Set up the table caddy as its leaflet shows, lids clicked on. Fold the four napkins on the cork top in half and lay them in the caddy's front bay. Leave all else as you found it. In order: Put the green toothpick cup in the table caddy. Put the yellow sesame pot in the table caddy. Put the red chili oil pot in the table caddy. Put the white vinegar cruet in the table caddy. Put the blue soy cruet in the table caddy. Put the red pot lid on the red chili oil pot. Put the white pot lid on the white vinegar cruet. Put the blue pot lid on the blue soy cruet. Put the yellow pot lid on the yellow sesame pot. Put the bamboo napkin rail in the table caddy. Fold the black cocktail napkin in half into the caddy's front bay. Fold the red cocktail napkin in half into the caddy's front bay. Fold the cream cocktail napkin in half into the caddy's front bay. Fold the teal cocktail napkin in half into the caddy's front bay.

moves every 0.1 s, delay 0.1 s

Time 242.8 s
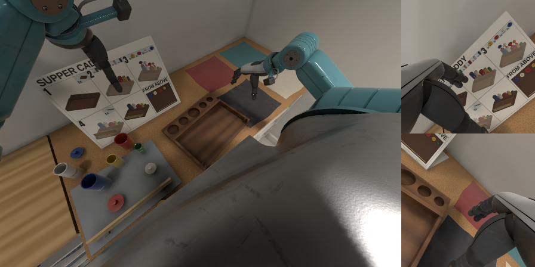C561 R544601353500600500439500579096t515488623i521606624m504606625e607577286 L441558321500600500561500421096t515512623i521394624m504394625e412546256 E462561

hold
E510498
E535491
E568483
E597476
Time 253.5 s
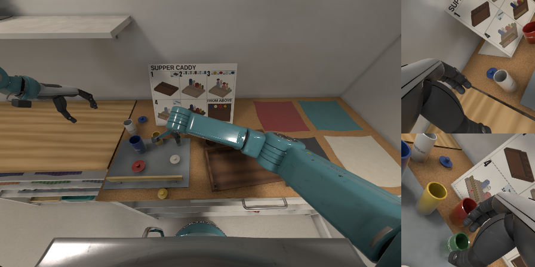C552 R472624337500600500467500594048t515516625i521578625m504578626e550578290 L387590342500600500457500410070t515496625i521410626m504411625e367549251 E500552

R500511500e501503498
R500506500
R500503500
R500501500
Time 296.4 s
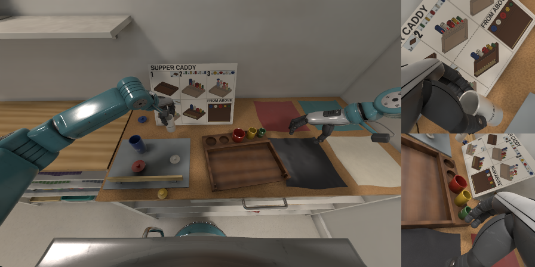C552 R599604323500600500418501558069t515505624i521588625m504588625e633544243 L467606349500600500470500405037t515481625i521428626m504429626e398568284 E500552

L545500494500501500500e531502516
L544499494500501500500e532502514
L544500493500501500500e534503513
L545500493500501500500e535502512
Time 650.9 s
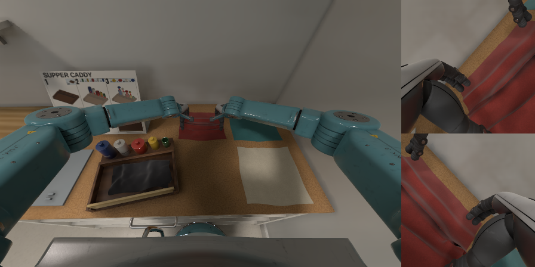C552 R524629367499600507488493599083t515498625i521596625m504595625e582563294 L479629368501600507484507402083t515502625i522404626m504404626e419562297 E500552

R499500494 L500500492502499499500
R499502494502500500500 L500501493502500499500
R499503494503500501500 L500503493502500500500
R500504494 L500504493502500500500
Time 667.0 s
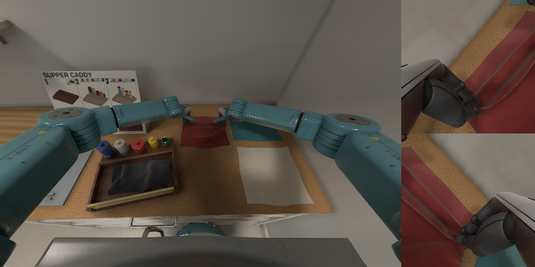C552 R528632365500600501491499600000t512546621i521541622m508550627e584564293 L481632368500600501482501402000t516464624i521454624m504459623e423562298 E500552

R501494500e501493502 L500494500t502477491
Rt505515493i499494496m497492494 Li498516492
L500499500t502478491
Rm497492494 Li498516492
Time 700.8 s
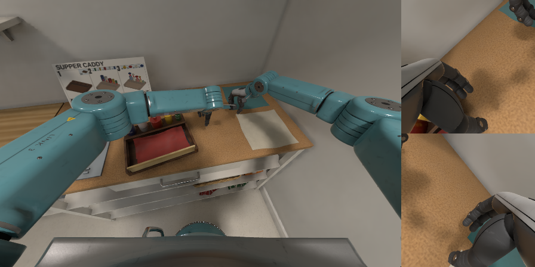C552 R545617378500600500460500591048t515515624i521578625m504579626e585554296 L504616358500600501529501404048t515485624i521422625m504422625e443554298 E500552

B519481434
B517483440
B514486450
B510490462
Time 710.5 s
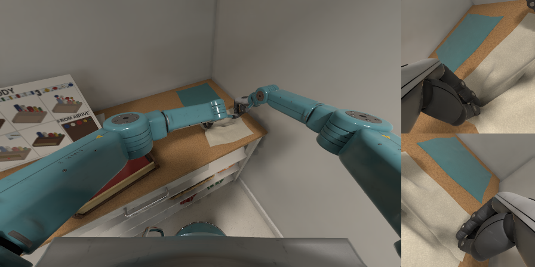C552 R551630380500600501458499591000t513538622i522549625m504550625e585562293 L509630360500600501531501405000t515462624i522454624m503456624e457566296 E500552

R499498499t500483501i501521502m500517501 L499494500
R499498499t501484501i500521500m500518500 L499492501
R498497499i499516499m501515499 L499489501
R498496499i499508499 L499486500
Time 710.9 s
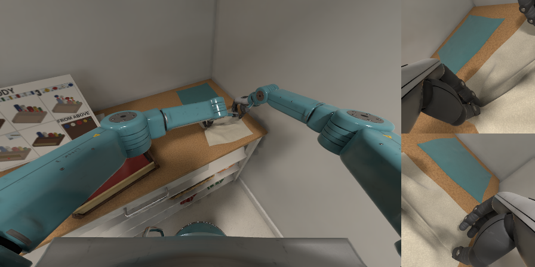C552 R550629380500600501458499591033t514521624i523570626m503569626e585562293 L509627360500600501531501405000t515462624i522454624m503456624e456565296 E500552

R498495499t501499500 L498484500
R498495499m500501500e503494501 L498482500
R497495499i499499500 L497481500
R497495499 L498481500
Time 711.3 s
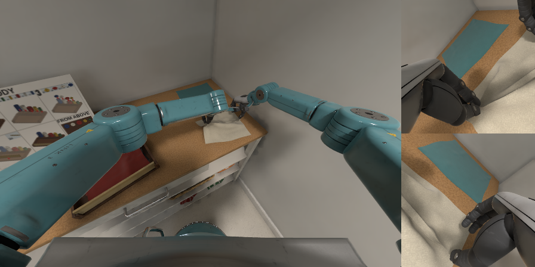C552 R549627379500600501458499591042t515519624i522575626m504575626e586561293 L508620360500600501531501405000t515462624i522454624m503456624e453562298 E500552

R497495498 L498482500
R498495499 L498484500e496489503
R498496499 L498486501
R497497499 L499489500
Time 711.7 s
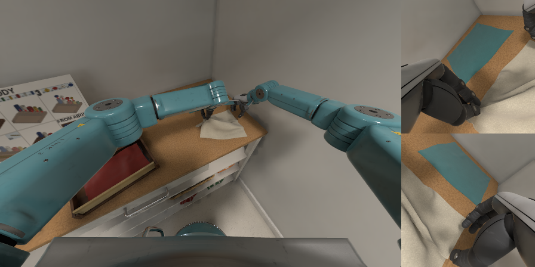C552 R548625379500600501458499591041t515519624i521574626m504575626e587559294 L507612360500600501531501405000t515462624i522454624m503456624e451558300 E500552

R498498499 L499492500
L499494500
R500499500
L500499500
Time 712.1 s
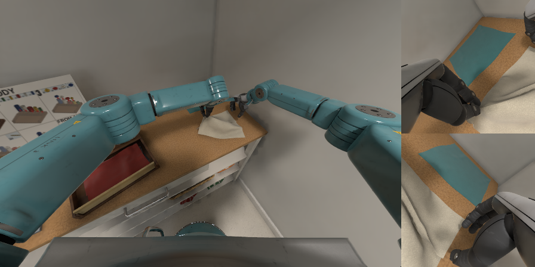C552 R548625379500600501458499591041t515519624i521574626m504575626e588559294 L507610360500600501531501405000t515462624i522454624m503456624e450556300 E500552

hold
hold
R499502498
R498505495501500501500
R496509492
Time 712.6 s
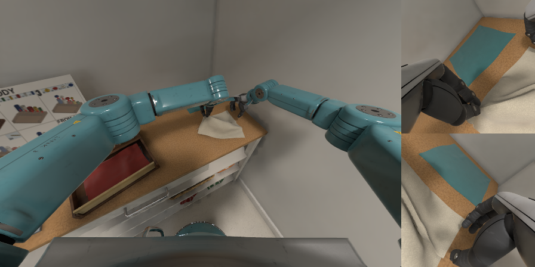C552 R547625378500600501458499591041t515519624i521574626m504575626e588559294 L507610360500600501531501405000t515462624i522454624m503456624e450556300 E500552

R495511490
R495511490501500500500
R495511491
R497508493501500501500
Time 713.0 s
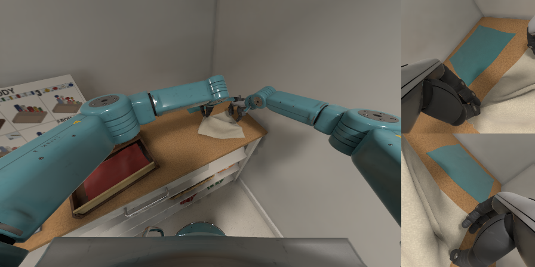C552 R545630374499600503458497591041t515519624i521574626m504575626e591561291 L507610360500600501531501405000t515462624i522454624m503456624e450556300 E500552

R498505495
hold
hold
hold
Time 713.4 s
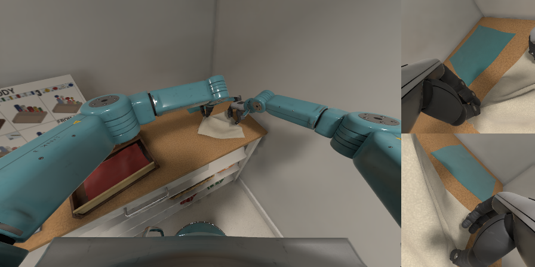C552 R545631373498600503458496591041t515519624i521574626m504575626e592562291 L507610360500600501531501405000t515462624i522454624m503456624e450556300 E500552

R500502500
R500505500 L501501500
R499509500 L501502500
R499511501 L501503500
R499511501 L501503501
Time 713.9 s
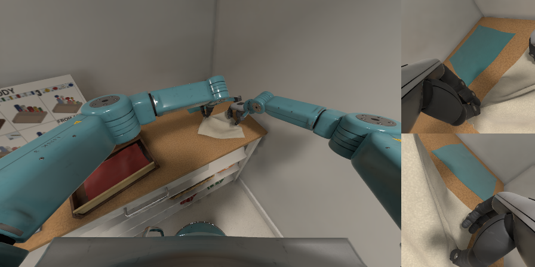C552 R544634373498600503458497591041t515519624i521574626m504575626e590564291 L507610360500600501531501405000t515462624i522454624m503456624e451557300 E500552

R499510501 L501503501
R499508501 L500502500
R500505500 L500501500
hold
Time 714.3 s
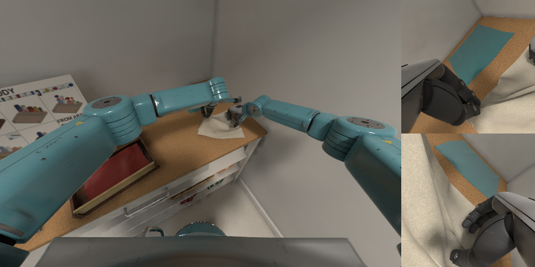C552 R544638373498600503458497591041t515519624i521574626m504575626e588565291 L507611361500600501531501405000t515462624i522454624m503456624e451557300 E500552

R501502500t500501501
hold
Rt500501501
hold
R500503500t500496500i500505500m500505500
R500503501t500488500i500511500m500510500
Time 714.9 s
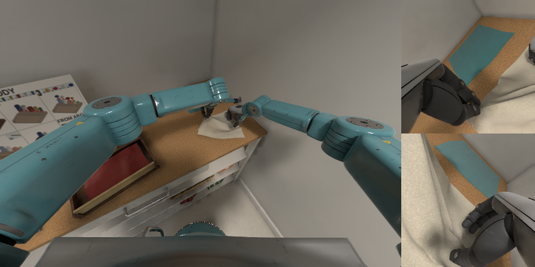C552 R544637373498600503458497591041t515519625i521574626m504575626e588565291 L507611361500600501531501405000t515462624i522454624m503456624e451557300 E500552

R500503502t501480499i500516500m500515500
R500503501t501473498i500517499m500517499
R500503500t501472497i500513500m500514500
R500503500t500477496i500508500m500508500
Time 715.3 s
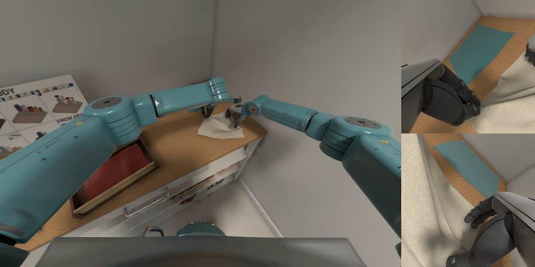C552 R544638374498600503458497591078t516500624i521593626m504593625e587566291 L507611361500600501531501405000t515462624i522454624m503456624e451557300 E500552

R500502501i500503500
R500501502500500499500
R499501502t499509503i500499500m500499500
R499501502t500518505i500497501m500498500
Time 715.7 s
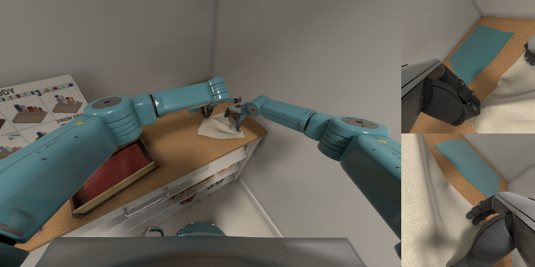C552 R543638374499600503458497591096t516483621i521598626m504597625e586566292 L507611361500600501531501405000t515462624i522454624m503456624e451557300 E500552

R499501502499500500500t500522505i500494501m500497500 L500501500
R499501502t500518503
R499502503t500515502i500496500
R498502503t500511501
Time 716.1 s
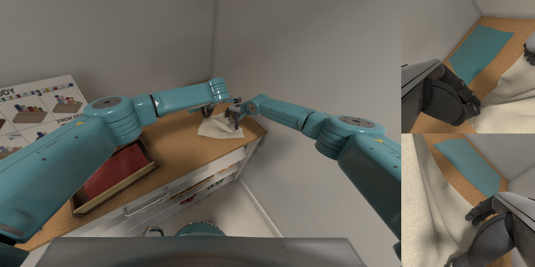C552 R543638375500600502458498591082t515496625i521593627m504594625e585566293 L507611361500600501531501405000t515462624i522454624m503456624e451557300 E500552

Rt500507501i500501500
Rt500504500
Rt501503500i500503499m500501500
Rt501502500
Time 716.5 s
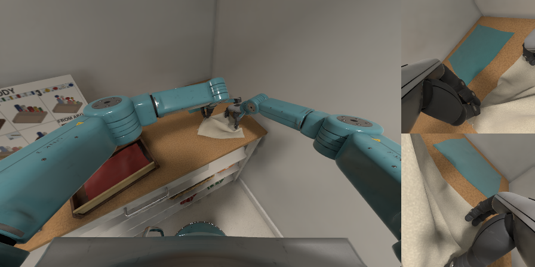C552 R543638376500600501458499591080t515498625i521593627m504593625e584566293 L507611361500600501531501405000t515462624i522454624m503456624e451557300 E500552

Rt501502500i500502499
hold
Rt501502500
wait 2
R499501500499500500500
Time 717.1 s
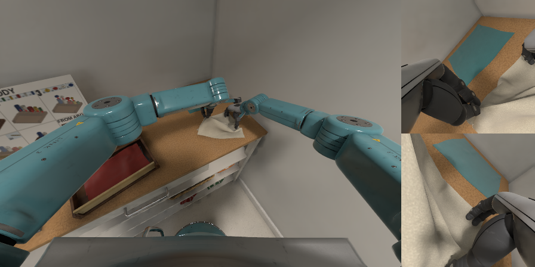C552 R543638376500600502458498591082t515497624i521595625m504594625e584566293 L507611361500600501531501405000t515462624i522454624m503456624e451557300 E500552

R499500500497500499500
R499500500496500498500
R499500500496499498500t500498500i500502500m500503500
R499500500t500497500i500503500m500505500
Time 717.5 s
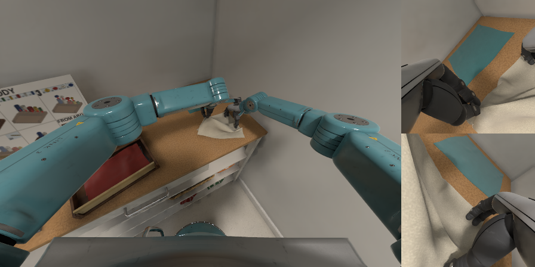C552 R543637376502600497458503591081t515499625i521595625m504595625e581565294 L507611361500600501531501405000t515462624i522454624m503456624e451557300 E500552

Rt500497500
Rm501505500
Rm501505500
Rm501505500
Rt500495499i500505500m501511500
R498501501t500492499i500508499m500516500
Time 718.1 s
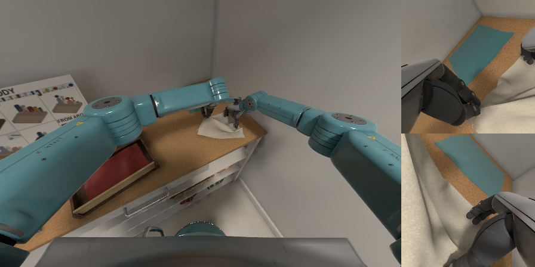C552 R543637376502600497457504590087t515496625i521598625m504597625e581565294 L507611361500600501531501405000t515462624i522454624m503456624e451557300 E500552

R497501503m500516499
R497502504m500512498
R496502505
R496501506
